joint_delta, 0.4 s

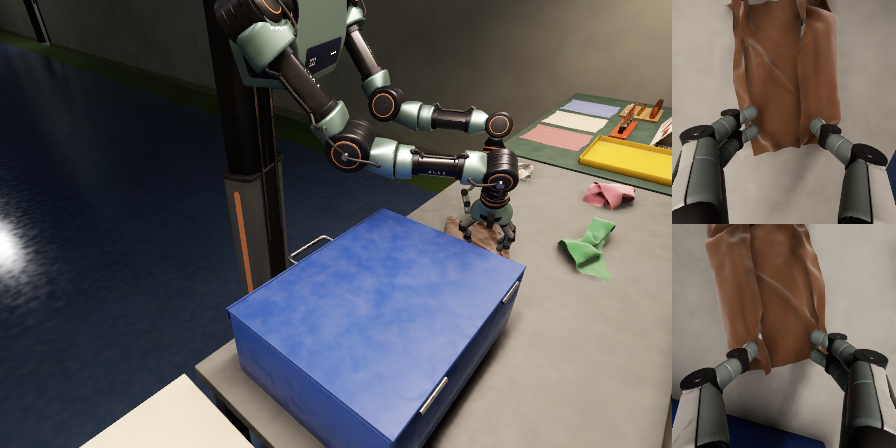R joints 31 -10 59 10 -87 4, 587 -76 895, 4 32 -95, 100 0 5, 57, tips 0 -38 146, 12 36 147, -12 36 147. L joints 30 -9 62 11 -90 5, 572 77 896, 1 -34 -94, -100 -1 -1, 57, tips 0 38 146, 12 -36 147, -12 -36 147. Torso joints 849. Base. Camera 517 -967 1458, -29 79 -54, 94 35 0

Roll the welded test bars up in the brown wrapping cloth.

R467495542510461490515t500492500i500508500m500508500 L467497540524469513514t500507500i500493500m500492500
